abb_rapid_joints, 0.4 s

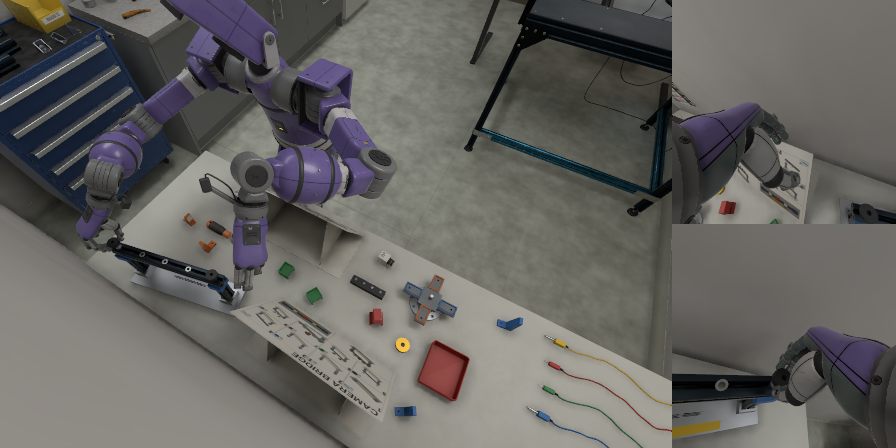R joints 91 26 -55 79 35 -88 55, 655 -151 222, -1 2 -100, 96 -28 -1, 23, tips 15 27 124, 24 64 125, 7 66 125, -10 42 56. L joints 119 57 -70 98 63 -94 84, 576 299 400, 20 -24 -95, -72 -69 2, 54, tips 15 -12 124, 23 -81 125, 7 -81 125, -10 -40 66. Torso joints 460. Base. Camera 725 619 1063, -45 -25 -85, -50 87 1
T_ROB_R: MoveAbsJ [90.8,26.0,-55.1,79.2,34.7,-88.2,54.9], vmax, fine, tool0;
T_ROB_R: g_MoveTo 23.2;
T_ROB_R: Set_thumb [14.7,26.7,124.4];
T_ROB_R: Set_index [23.8,64.1,125.2];
T_ROB_R: Set_middle [6.6,65.7,125.2];
T_ROB_R: Set_ring [-9.8,42.3,56.1];
T_ROB_L: MoveAbsJ [119.5,57.5,-70.4,98.4,63.2,-94.1,84.1], vmax, fine, tool0;
T_ROB_L: g_MoveTo 53.9;
T_ROB_L: Set_thumb [14.9,-12.3,124.3];
T_ROB_L: Set_index [23.3,-81.1,125.1];
T_ROB_L: Set_middle [6.6,-81.2,125.4];
T_ROB_L: Set_ring [-9.7,-39.9,65.7];
Set_torso [460.4];
Set_base [0.0,0.0,0.0];

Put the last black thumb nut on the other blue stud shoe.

T_ROB_R: MoveAbsJ [89.5,26.0,-55.2,79.0,34.0,-87.0,55.3], vmax, fine, tool0;
T_ROB_R: g_MoveTo 8.2;
T_ROB_R: Set_thumb [15.7,42.9,120.2];
T_ROB_R: Set_index [22.5,57.6,123.3];
T_ROB_R: Set_middle [5.8,57.5,121.9];
T_ROB_R: Set_ring [-10.8,43.3,56.1];
T_ROB_L: g_MoveTo 53.6;
T_ROB_L: Set_thumb [14.8,-12.5,124.3];
T_ROB_L: Set_index [23.3,-81.0,125.1];
T_ROB_L: Set_middle [6.6,-81.0,125.4];
T_ROB_L: Set_ring [-9.8,-40.2,65.3];
